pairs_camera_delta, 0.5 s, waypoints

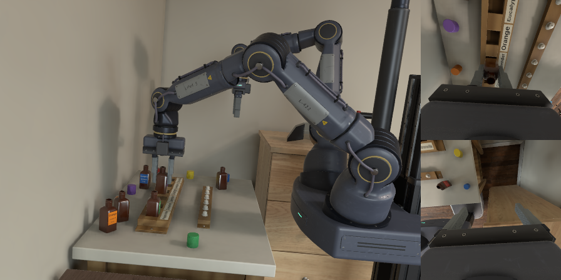R 99 -105 1478, -8 98 17, 2 -17 99, 110. L -136 110 1086, -8 98 17, 100 9 -1, 30. Base. Camera 383, 8 -98 -17

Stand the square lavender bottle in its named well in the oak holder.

R: position x=+0 y=+0 z=+0 | L: position x=-1 y=+7 z=+1 rotation rx=+0.3 ry=+0.2 rz=+0.1 grip=-10 | base forward=+0 left=+0 turn_left=+0.0
